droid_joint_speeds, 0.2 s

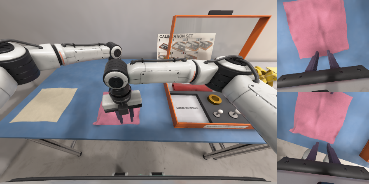R joints 87 4 -88 101 87 -93 86, 343 54 66, 0 -1 -100, 18 -98 1, 36. L joints 95 17 -108 66 101 -77 -134, 567 112 30, 0 0 -100, 2 100 0, 36. Torso joints 344. Base. Head 0 48. Camera 149 0 471, 67 0 -74, 0 -100 0

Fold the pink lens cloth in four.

[-0.02, -0.34, -0.07, -0.47, -0.07, 0.09, 0.29, 0.72, -0.03, 0.00, -0.01, 0.00, -0.02, 0.02, 0.00, 0.72, 0.001, 0.000, 0.000, 0.00, 0.00, 0.00]
